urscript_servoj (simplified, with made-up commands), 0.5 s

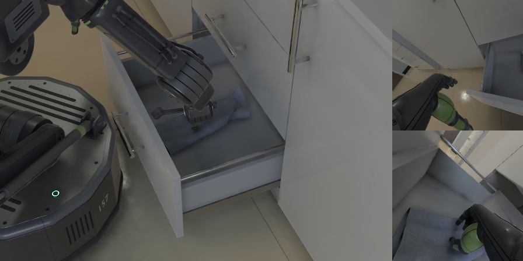R joints 12 46 -66 61 42 12 6, 367 -324 125, 18 3 -98, 86 48 17, 19, tips 15 23 124, 15 71 126, 6 43 74, -10 40 66, -22 39 59. L joints 15 3 -57 114 -17 -98 53, 358 -34 394, 0 0 -100, -100 0 0, 96, tips 15 12 123, 21 -106 124, 4 -106 125, -13 -107 122, -28 -104 102. Torso joints 14. Camera -762 -859 1420, 62 29 -73, 41 -91 -2
right: servoj([0.2086, 0.8085, -1.1589, 1.0713, 0.7261, 0.2172, 0.1105])
right: rq_move(206)
right: set_thumb([0.015, 0.023, 0.124])
right: set_index([0.015, 0.071, 0.126])
right: set_middle([0.006, 0.043, 0.074])
right: set_ring([-0.010, 0.040, 0.066])
right: set_little([-0.022, 0.039, 0.059])
left: servoj([0.2548, 0.0533, -0.9994, 1.9811, -0.3022, -1.7116, 0.9260])
left: rq_move(0)
left: set_thumb([0.015, 0.012, 0.123])
left: set_index([0.021, -0.106, 0.124])
left: set_middle([0.004, -0.106, 0.125])
left: set_ring([-0.013, -0.107, 0.122])
left: set_little([-0.028, -0.104, 0.102])
set_torso([0.014])

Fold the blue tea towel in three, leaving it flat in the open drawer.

right: servoj([0.0966, 0.7355, -0.8486, 1.1381, 0.7313, -0.0971, -0.0099])
right: rq_move(205)
right: set_thumb([0.015, 0.023, 0.125])
right: set_index([0.015, 0.070, 0.126])
right: set_little([-0.021, 0.039, 0.059])
